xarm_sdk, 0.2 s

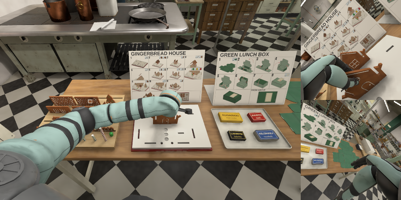R 395 -386 1277, -1 0 -100, 91 -42 -1, 81, tips 13 -10 103, 18 89 104, 3 90 105. L 511 128 968, 6 -1 -100, -90 -43 -5, 3, tips 12 -31 105, 18 -46 107, 4 -47 106. Base. Camera 86 29 1485, 65 27 -71, 37 -93 -1
right.set_servo_cartesian([395.2, -385.6, 1276.5, -179.5, 0.0, 64.9])
right.set_gripper_position(850)
right.move_thumb(12.7, -10.4, 103.3)
right.move_index(17.8, 89.0, 104.3)
right.move_middle(3.4, 89.6, 105.3)
left.set_servo_cartesian([510.7, 127.8, 967.6, -177.2, -2.0, -64.7])
left.set_gripper_position(31)
left.move_thumb(12.2, -30.7, 105.1)
left.move_index(17.5, -45.8, 106.5)
left.move_middle(3.5, -46.6, 105.6)
base.move(0.0, 0.0, 0.0)

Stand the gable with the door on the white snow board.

right.set_servo_cartesian([395.4, -385.6, 1276.5, -179.6, 0.1, 64.9])
right.move_thumb(12.6, -10.3, 103.3)
left.set_servo_cartesian([510.3, 128.0, 966.6, -177.2, -2.0, -64.7])
left.set_gripper_position(34)
left.move_thumb(12.2, -29.1, 105.0)
left.move_index(17.5, -47.0, 106.4)
left.move_middle(3.5, -47.3, 105.3)
base.move(-0.1, 0.1, 0.0)
